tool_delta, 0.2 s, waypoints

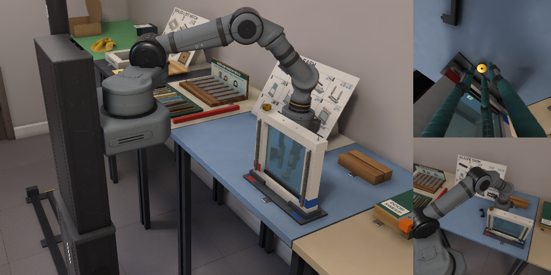R 270 723 1216, -8 100 -4, 87 9 49, 36. Base. Camera 769, 1 45 89, 100 -1 0

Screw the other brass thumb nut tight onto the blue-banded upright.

R500500524499500500500 B500501500
